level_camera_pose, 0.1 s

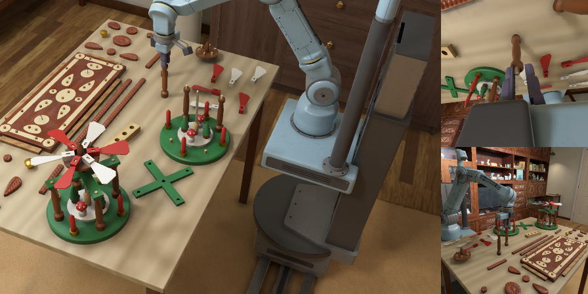R -108 1019 1449, 0 100 0, 35 0 94, 16. Base. Camera 1163, 5 69 72, 100 -8 0
R473755612500600500535500594016 B500500500

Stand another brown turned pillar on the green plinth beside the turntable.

R473755612500600500535500594000
